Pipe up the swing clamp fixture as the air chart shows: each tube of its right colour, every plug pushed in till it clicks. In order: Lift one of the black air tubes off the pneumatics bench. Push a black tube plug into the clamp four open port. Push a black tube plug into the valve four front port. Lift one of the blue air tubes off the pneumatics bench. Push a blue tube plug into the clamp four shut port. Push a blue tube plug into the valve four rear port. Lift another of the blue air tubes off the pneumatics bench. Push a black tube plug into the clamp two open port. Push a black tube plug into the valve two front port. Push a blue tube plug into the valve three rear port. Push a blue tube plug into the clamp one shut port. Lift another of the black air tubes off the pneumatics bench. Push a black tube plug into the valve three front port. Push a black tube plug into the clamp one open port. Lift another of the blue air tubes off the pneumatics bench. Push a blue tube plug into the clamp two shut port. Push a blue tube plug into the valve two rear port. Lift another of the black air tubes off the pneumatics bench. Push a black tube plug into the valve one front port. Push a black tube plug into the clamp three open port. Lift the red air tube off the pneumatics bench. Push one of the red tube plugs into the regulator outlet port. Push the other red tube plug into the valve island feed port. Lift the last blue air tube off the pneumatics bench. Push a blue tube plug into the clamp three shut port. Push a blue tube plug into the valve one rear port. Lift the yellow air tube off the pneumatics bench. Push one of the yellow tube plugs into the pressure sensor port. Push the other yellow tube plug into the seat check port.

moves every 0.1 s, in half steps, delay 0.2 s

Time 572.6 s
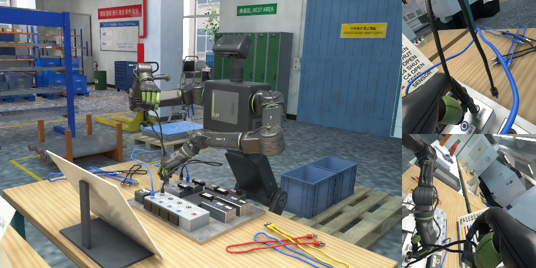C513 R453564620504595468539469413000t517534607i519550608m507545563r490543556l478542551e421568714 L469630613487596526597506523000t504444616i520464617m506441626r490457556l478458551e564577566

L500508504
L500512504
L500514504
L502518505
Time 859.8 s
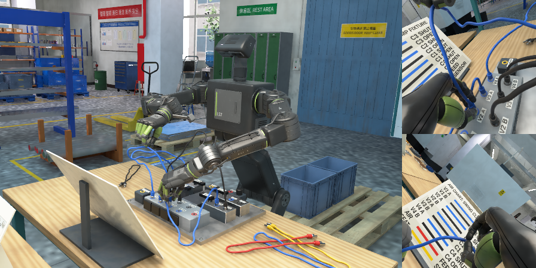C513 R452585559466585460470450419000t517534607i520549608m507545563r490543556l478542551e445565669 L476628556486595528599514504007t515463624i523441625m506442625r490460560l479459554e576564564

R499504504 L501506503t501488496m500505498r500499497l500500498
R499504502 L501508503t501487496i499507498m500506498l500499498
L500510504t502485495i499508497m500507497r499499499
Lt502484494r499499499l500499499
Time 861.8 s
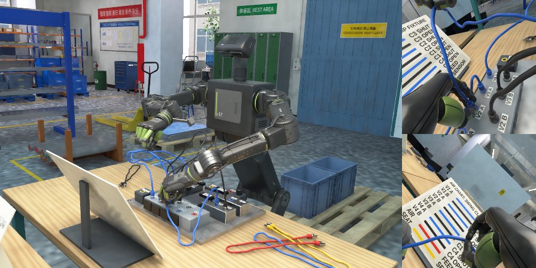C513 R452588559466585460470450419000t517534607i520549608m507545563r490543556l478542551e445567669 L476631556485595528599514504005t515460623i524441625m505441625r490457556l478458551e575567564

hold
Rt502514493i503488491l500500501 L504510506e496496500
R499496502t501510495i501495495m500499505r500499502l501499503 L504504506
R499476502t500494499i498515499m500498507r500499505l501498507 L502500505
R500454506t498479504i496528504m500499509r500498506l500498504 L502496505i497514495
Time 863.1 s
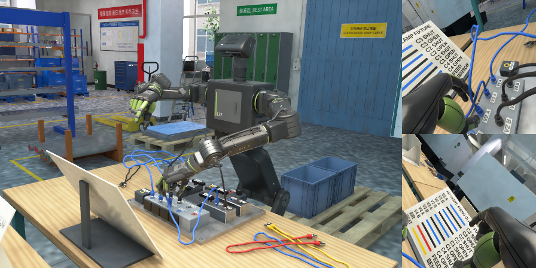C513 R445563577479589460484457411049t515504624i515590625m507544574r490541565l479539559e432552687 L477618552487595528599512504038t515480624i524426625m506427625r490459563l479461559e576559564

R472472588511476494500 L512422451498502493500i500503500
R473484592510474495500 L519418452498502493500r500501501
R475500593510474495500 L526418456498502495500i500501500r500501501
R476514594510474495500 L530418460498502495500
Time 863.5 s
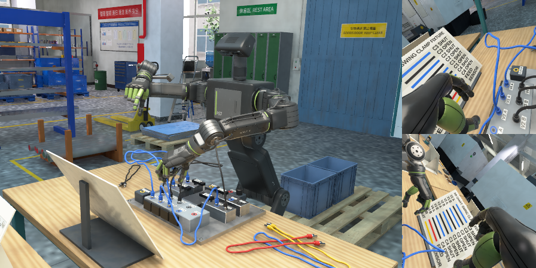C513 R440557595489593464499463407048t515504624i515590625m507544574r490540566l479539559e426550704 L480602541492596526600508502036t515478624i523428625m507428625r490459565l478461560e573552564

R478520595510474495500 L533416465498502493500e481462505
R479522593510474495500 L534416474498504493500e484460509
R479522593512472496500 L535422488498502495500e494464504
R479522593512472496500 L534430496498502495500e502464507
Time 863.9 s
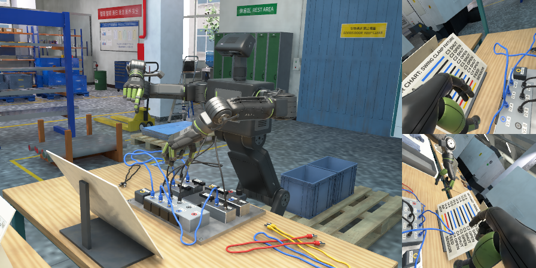C513 R435561615498595469516470406048t515504624i515590625m507544574r490540566l479539559e424555721 L487584533496597525600504500035t515478624i523428625m507428625r490460566l478461560e571544565

R479524593512474496500 L530442499
R480524591511474498500 L521454502499502497500
R480522585511476498500e507504543 L512476502
R481520576511478498500e507502537 L506492502501500498500
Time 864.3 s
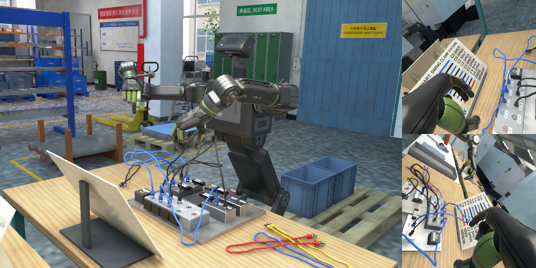C513 R431566635505597477535477409048t515504624i515590625m507544574r490540566l479539559e425558734 L493571532499597524600501499035t515478624i523428625m507428625r490460566l478461560e573538566

R484516564509480499500e506500528 L502498501
R490516554506482500500t500501499i500497496e506504524
R494530549506480502500t501508492i501488482
R496548550507474503500t501512483i501489483
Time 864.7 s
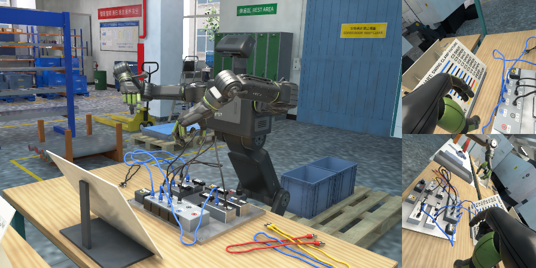C513 R427571651508598484550482415046t515505623i515587623m507544574r490540566l479539559e427559742 L493571532500597524600500499035t515478624i523428625m507428625r490460566l478461560e573537566

R497554552506470502500i501491489
R496556554506470502500t500509490i501490497
R496558554505470504500t500509497i501489500
R497558552505468504500t501511499i501495500
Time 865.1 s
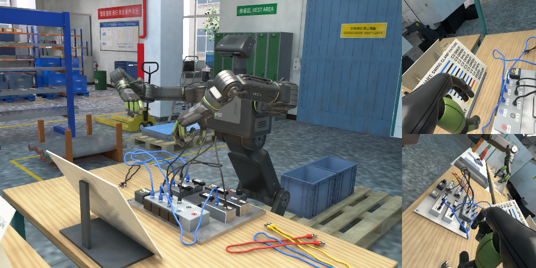C513 R427581661509599490565486426027t516517607i517573608m507544574r490540566l479539559e429562747 L493571532500597524600500499035t515478624i523428625m507428625r490460566l478461560e573538566

R498558551505468504500t500504500
R496560548504470506500t500500499i501497498m500500499r500500499l500500499
R497562546504470506500t500497500i500498500m499500500r499500500l500499500
R498564544504468506500t501502500r500500501e504508506
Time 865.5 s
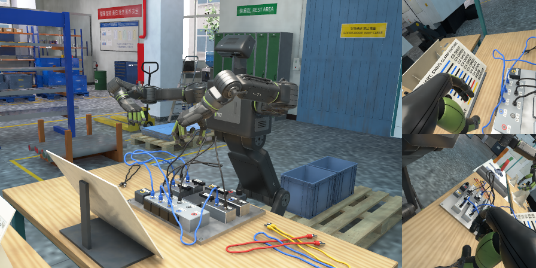C513 R425595672507600494581491443015t517525606i518567607m507544574r490540566l479539559e431565751 L493571532500597524600500499035t515478624i523428625m507428625r490460566l478461560e573538566

R499566542502468505500m500500501r500500501l500500501e503508503
R498566538502470505500t500506498i501494498m500500499r500500499l500501499e502510501
R497568535502470505500t500502500i500499500m500500501r500500499l500501500
R498570532502468505500i500501500
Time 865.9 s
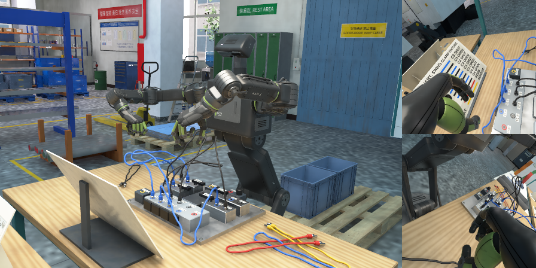C513 R424610681504600498593495463012t518528606i518565607m506544574r490540566l478539559e432567753 L493571532500597524600500498035t515478624i523428625m507428625r490460566l478461560e573537566

R500572528502470505500i499503501m500500501r500500501
R499572525502474507500
R498568521500484504500
R498562516
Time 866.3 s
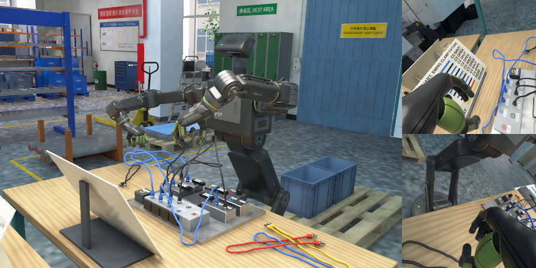C513 R423626688500600500599500485012t517528607i517566608m506544575r490540566l478540560e433571753 L493571532500597524600500499035t515478624i523428625m507428625r490460566l478461560e573537566

R499550514
R500536511
R500518506
hold
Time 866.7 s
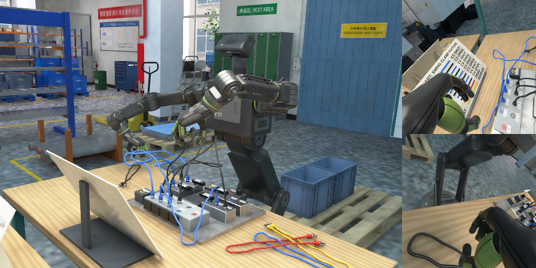C513 R423638691500600500599500487012t517528607i517566608m506544575r490540566l478540560e433574753 L493571532500597524600500499035t515478624i523428625m507428625r490460566l478461560e573537566

hold
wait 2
R503498499
R503498497 L504498501
hold
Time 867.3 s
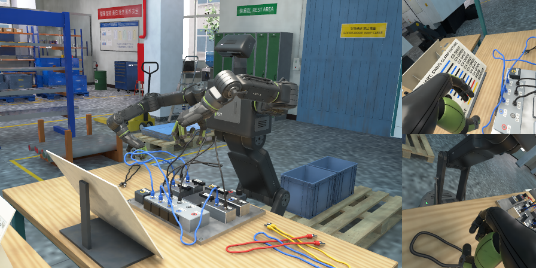C513 R422638691500600500599500487012t517528607i517566608m506544575r490540566l478540560e433575753 L493571532500597524600500499035t515478624i523428625m507428625r490460566l478461560e573537566

hold
L504498501
hold
R502500501
R496518499500498500500
R491538496
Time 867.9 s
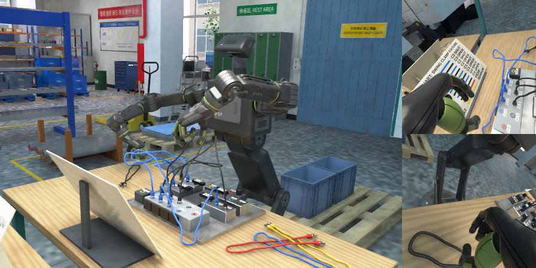C513 R422639690500600500599500487012t517528607i517566608m506544575r490540566l478540560e433575752 L493571532500597524600500498035t515478624i523428625m507428625r490460566l478461560e573537566

R491550496500496500500
R494554500
R498546499500496500500
R501532503e499508487
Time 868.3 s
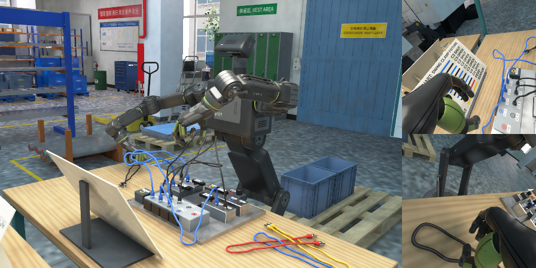C513 R420649690500600500599500489012t517528607i517566608m506544575r490540566l478540560e433579748 L493571532500597524600500499035t515478624i523428625m507428625r490460566l478461560e573537566

R502514501499500502500 L504498501
hold
hold
hold
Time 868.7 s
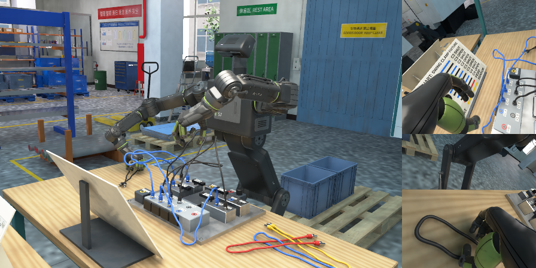C513 R420653690500600500600500490012t517528607i517566608m506544575r490540566l478540560e433580747 L493571532500597524600500499035t515478624i523428625m507428625r490460566l478461560e573537566

R502498501
R502500501
hold
R502500501
R502500501
R502502501
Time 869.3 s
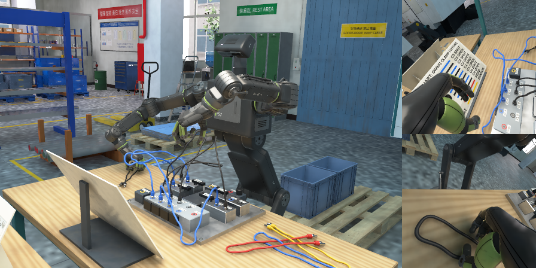C513 R420654690500600500600500490012t517528607i517566608m506544575r490540566l478540560e433581747 L493571532500597524600500499035t515478624i523428625m507428625r490460566l478461560e573537566

hold
R504502501
Rt500505500i501495500
R502500501
Ri500495500
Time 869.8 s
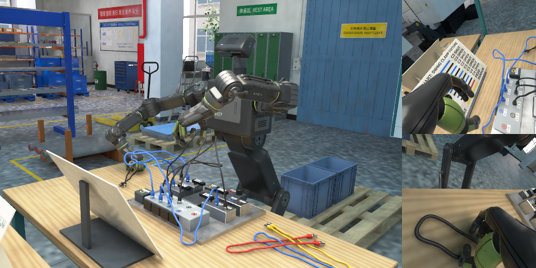C513 R420654690499600500600501490010t517529607i518563608m506544575r490540566l478540560e433581747 L493571532500597524600500499035t515478624i523428625m507428625r490460566l478461560e573537566

R504500501t500499500i500495500
Ri500495500
Ri501495500
Ri501495500
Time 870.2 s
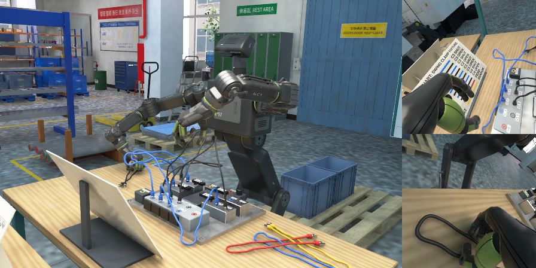C513 R420654690500600500600500490006t517529607i518558608m506543574r490540566l478540560e433581747 L493571532500597524600500499035t515478624i523428625m507428625r490460566l478461560e573537566

Ri500495500
Ri500495499
Ri500495499
Ri501495499
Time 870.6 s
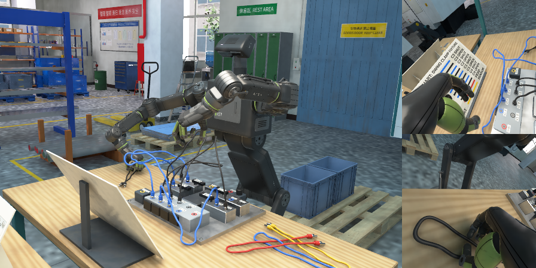C513 R420654690500600500600500490004t517529607i519552608m506543574r490540566l478540560e433581747 L493571532500597524600500499035t515478624i523428625m507428625r490460566l478461560e573537566

Rt500501500i500499500
Rt501505498i501498498m500500499r500500499l501500499
Rt501508498i501496497m500500497r500500497l501500497
R502500501t501508497i501495496
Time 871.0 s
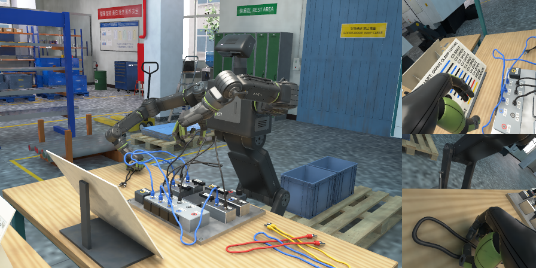C513 R420654690500600500600500490001t517530606i520550607m506543574r490540566l478540559e433581747 L493571532500597524600500499035t515478624i523428625m507428625r490460566l478461560e573537566

Ri501494497m500500497r500500497l501500497
Rt501506497m500500497r500500497
Rm500500497r500500497l500500498
Rt501506497m500500497r500500497l500500498
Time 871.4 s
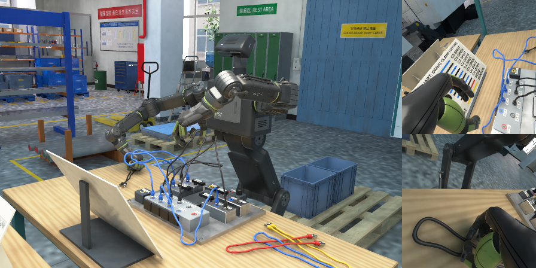C513 R420654690500600500600500490000t517534606i519550607m506544570r490540562l479540556e433581747 L493571532500597524600500498035t515478624i523428625m507428625r490460566l478461560e573537566

Ri502493496m500500497r500500497l500500498
Rm500500497r500501497l500501498
Rm500500497l500501498
Rm500500497r500501498l500501498
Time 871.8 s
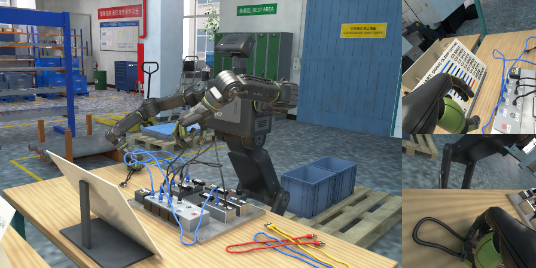C513 R420654690500600500600500490000t517534607i519549608m506544566r490540559l479540553e433581747 L493571532500597524600500499035t515478624i523428625m507428625r490460566l478461560e573537566

Rm500501498r500501499
Rm500501498r500501499l500501499
R502492501m500501499r499501499
R502482501r499501499
R503472499t501507496i502492495r500502499
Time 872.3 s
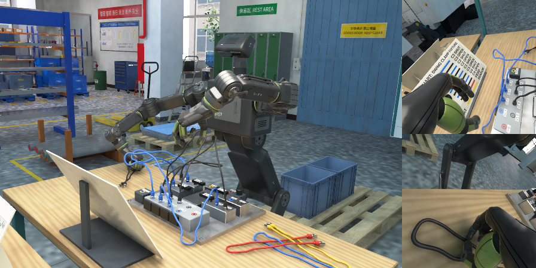C513 R420654690500600500600500490000t517534607i519549608m506545563r490541557l478542551e433581747 L493571532500597524600500499035t515478624i523428625m507428625r490460566l478461560e573537566

R503464499
R501460496
R500458494500502500500
R501460492500504500500
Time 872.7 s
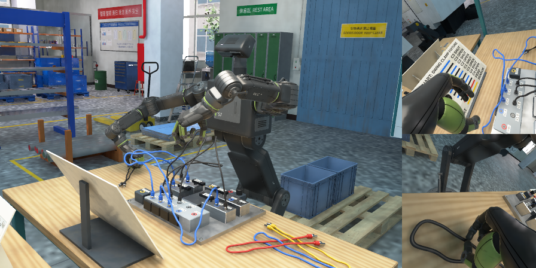C513 R420648689500600500600500490000t517534607i519549608m506545563r490543556l478542551e433578748 L493571532500597524600500498035t515478624i523428625m507428625r490460566l478461560e573537566

R502462490500506500500
R501470492
R501484498
hold
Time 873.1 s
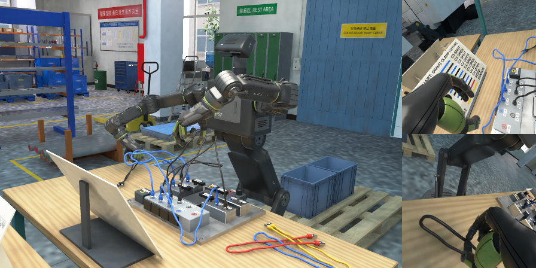C513 R420639687500600500599500487000t517534607i519549608m506545563r490543556l478542551e432576749 L493571532500597524600500499035t515478624i523428625m507428625r490460566l478461560e573537566

hold
hold
hold
R500478489
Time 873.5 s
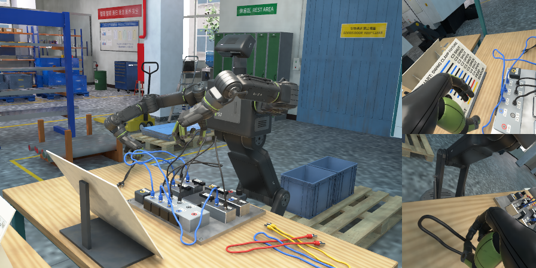C513 R420639687500600500599500487000t517534607i519549608m506545563r490543556l478542551e432576749 L493571532500597524600500499035t515478624i523428625m507428625r490460566l478461560e573537566

R500454478498502499500
R497436469497504497500
R497428464497508492500
R496422462495512492500
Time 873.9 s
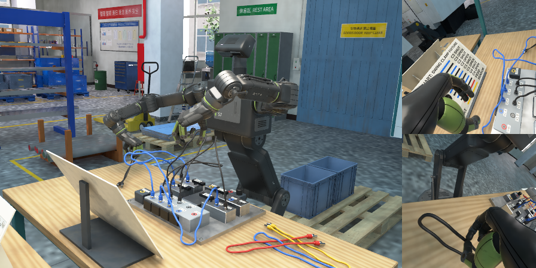C513 R419629682502600499599498485000t517534607i519549608m506545563r490543556l478542551e431575747 L493571532500597524600500499035t515478624i523428625m507428625r490460566l478461560e573537566

R497420463495512492500e488480476
R497420464495512492500
R499420465493512491500
R499420465493512491500
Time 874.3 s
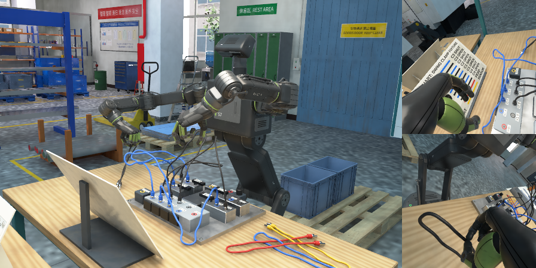C513 R419614674507600495597492477000t517534607i519549608m506545563r490543556l478542551e429571742 L493571532500597524600500498035t515478624i523428625m507428625r490460566l478461560e573537566

R498420467493512491500
R500420468493512491500
R501418470493510491500
R502416473492510493500
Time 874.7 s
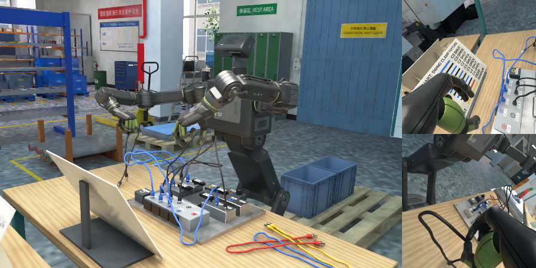C513 R418597667514598488594483469000t517534607i519549608m506545563r490543556l478542551e427568737 L493571532500597524600500499035t515478624i523428625m507428625r490460566l478461560e573537566

R502416473492512493500e493472478
R503416475492512493500
R505416476490510492500
R504416478490510492500
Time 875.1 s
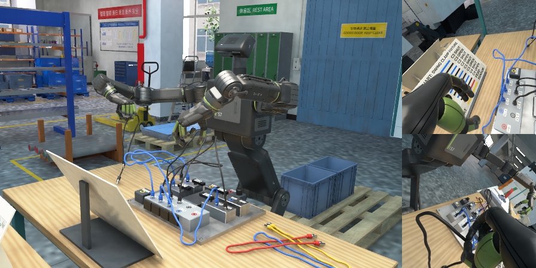C513 R418578660518597481590476463000t517534607i519549608m506545563r490543556l478542551e425562732 L493571532500597524600500499035t515478624i523428625m507428625r490460566l478461560e573537566

R504416480492510493500
R506416479492510493500
R507416477490512492500e496468477
R510418474490512492500e499466476
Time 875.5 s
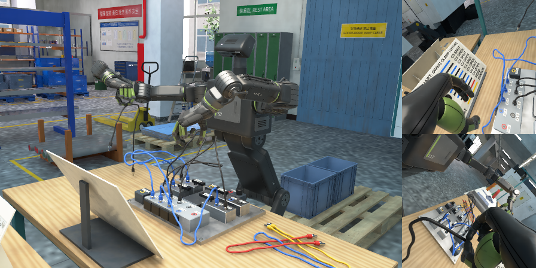C513 R419560655522594474585468458000t517534607i519549608m506545563r490543556l478542551e425557727 L493571532500597524600500499035t515478624i523428625m507428625r490460566l478461560e573537566

R511418472490510492500e499464470
R514420469492510493500
R516420465490510494500
R517424462490510494500
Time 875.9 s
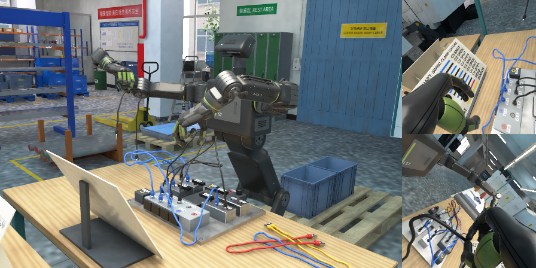C513 R421543648526590466579460454000t517534607i519549608m506545563r490543556l478542551e425550722 L493571532500597524600500499035t515478624i523428625m507428625r490460566l478461560e573538566

R518428458490510494500
R521428457490510494500
R524430456490510494500
R525432452490510494500
